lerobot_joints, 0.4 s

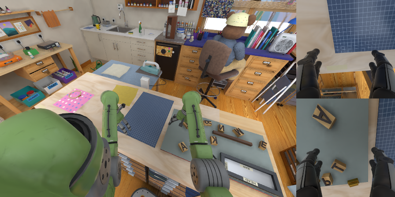R joints -28 20 48 41 54 -140 -8, 545 53 67, 0 0 -100, 0 100 0, 126, tips 18 -74 147, 18 74 147, -18 74 147, -18 -74 147. L joints 38 -41 89 66 62 -150 113, 343 405 67, 0 0 -100, 0 -100 0, 126, tips 18 74 147, 18 -74 147, -18 -74 147, -18 74 147. Torso joints 777. Base. Head 30 45. Camera 103 44 707, 61 36 -71, 51 -86 0
{"right_j1.pos": -28.3, "right_j2.pos": 19.9, "right_j3.pos": 47.7, "right_j4.pos": 41.4, "right_j5.pos": 54.0, "right_j6.pos": -140.1, "right_j7.pos": -7.7, "right_grip.pos": 100, "right_thumb_x.pos": 18.4, "right_thumb_y.pos": -73.8, "right_thumb_z.pos": 146.7, "right_index_x.pos": 18.4, "right_index_y.pos": 73.6, "right_index_z.pos": 146.7, "right_middle_x.pos": -18.4, "right_middle_y.pos": 73.7, "right_middle_z.pos": 146.7, "right_ring_x.pos": -18.4, "right_ring_y.pos": -73.7, "right_ring_z.pos": 146.7, "left_j1.pos": 38.3, "left_j2.pos": -41.0, "left_j3.pos": 88.9, "left_j4.pos": 65.5, "left_j5.pos": 61.8, "left_j6.pos": -149.9, "left_j7.pos": 113.4, "left_grip.pos": 100, "left_thumb_x.pos": 18.4, "left_thumb_y.pos": 74.0, "left_thumb_z.pos": 146.6, "left_index_x.pos": 18.4, "left_index_y.pos": -74.1, "left_index_z.pos": 146.5, "left_middle_x.pos": -18.4, "left_middle_y.pos": -74.1, "left_middle_z.pos": 146.5, "left_ring_x.pos": -18.4, "left_ring_y.pos": 74.1, "left_ring_z.pos": 146.5, "t1.pos": 777.5, "forward.pos": 0.0, "left.pos": 0.0, "turn_left.pos": 0.0, "pan.pos": 30.4, "tilt.pos": 44.7}

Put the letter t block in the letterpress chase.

{"right_j1.pos": -28.3, "right_j2.pos": 19.8, "right_j3.pos": 47.8, "right_j4.pos": 41.5, "right_j5.pos": 54.0, "right_j6.pos": -140.2, "right_j7.pos": -7.6, "right_grip.pos": 100, "right_thumb_x.pos": 18.4, "right_thumb_y.pos": -73.8, "right_thumb_z.pos": 146.7, "right_index_x.pos": 18.4, "right_index_y.pos": 73.6, "right_index_z.pos": 146.7, "right_middle_x.pos": -18.4, "right_middle_y.pos": 73.6, "right_middle_z.pos": 146.7, "right_ring_x.pos": -18.4, "right_ring_y.pos": -73.6, "right_ring_z.pos": 146.7, "left_j1.pos": 38.3, "left_j2.pos": -41.0, "left_j3.pos": 88.9, "left_j4.pos": 65.6, "left_j5.pos": 61.8, "left_j6.pos": -149.9, "left_j7.pos": 113.4, "left_grip.pos": 100, "left_thumb_x.pos": 18.4, "left_thumb_y.pos": 74.0, "left_thumb_z.pos": 146.6, "left_index_x.pos": 18.4, "left_index_y.pos": -74.1, "left_index_z.pos": 146.5, "left_middle_x.pos": -18.4, "left_middle_y.pos": -74.1, "left_middle_z.pos": 146.5, "left_ring_x.pos": -18.4, "left_ring_y.pos": 74.1, "left_ring_z.pos": 146.5, "t1.pos": 777.5, "forward.pos": 4.5, "left.pos": -0.9, "turn_left.pos": 0.8, "pan.pos": 30.4, "tilt.pos": 44.7}
